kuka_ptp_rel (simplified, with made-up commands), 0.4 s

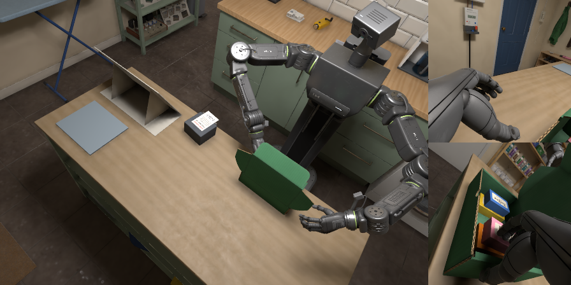R joints 94 49 -119 110 82 -18 -4, 488 -91 906, 12 12 -98, 40 90 16, 58, tips 13 4 105, 17 74 105, 4 75 105, -11 75 102, -23 77 91. L joints 87 46 -91 64 142 -45 -4, 656 181 1061, -15 -76 -64, -97 25 -6, 58, tips 13 -4 105, 18 -75 105, 4 -75 106, -11 -76 102, -23 -74 92. Torso joints 734. Base. Camera 1200 66 1918, -51 -30 -81, -63 77 12

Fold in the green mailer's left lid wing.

R: PTP_REL {A1 0.17, A2 0.10, A3 0.02, A4 0.14, A5 0.14, A6 -0.11, A7 -0.05}
R: GRIP(57.5)
R: SET_index({index_x 1.6, index_y 1.2, index_z -0.1})
L: PTP_REL {A1 -10.51, A2 -4.49, A3 9.38, A4 -6.51, A5 -3.42, A6 -3.79, A7 -2.72}
SET_torso({t1 -1.2})
